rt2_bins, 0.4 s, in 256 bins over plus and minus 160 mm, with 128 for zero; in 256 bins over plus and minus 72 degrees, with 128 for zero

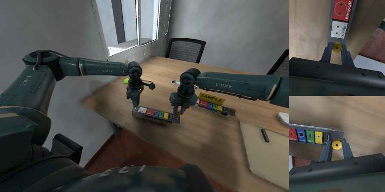R 485 6 833, 1 0 -100, 44 -90 0, 26. L 453 238 833, 0 1 -100, -100 -4 0, 25. Base. Head 24 40. Camera 107 34 1227, 70 31 -64, 41 -91 0

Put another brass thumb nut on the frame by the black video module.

0 123 126 120 128 128 128 255 128 133 120 128 128 128 254 128 128 128 128 128
